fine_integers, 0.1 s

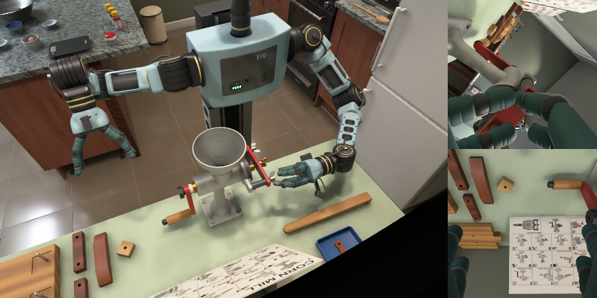R 300 -489 292, 50 0 -87, 0 100 0, 112, tips 19 -66 131, 19 66 131, -19 66 131, -19 -66 131. L 459 -68 154, -1 -100 0, 64 -1 77, 0, tips 1 -2 132, 19 -13 106, -19 -13 106, -19 13 106. Base. Camera 835 -348 832, -62 21 -76, 37 93 -5
29951,-48930,29223,-40,26184,-31,11170,1858,-6591,13113,1857,6584,13115,-1857,6581,13117,-1857,-6578,13118,45854,-6805,15411,15061,5378,-5509,0,122,-190,13166,1857,-1303,10578,-1857,-1281,10584,-1857,1269,10581,0,0,0

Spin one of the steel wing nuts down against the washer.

30035,-48960,29186,-40,26204,-18,11170,1858,-6583,13116,1857,6567,13123,-1857,6567,13123,-1857,-6567,13123,47080,-6888,17922,15060,5398,-5493,0,85,-20,13218,1857,-1295,10561,-1857,-1296,10636,-1857,1340,10656,-2,6,0
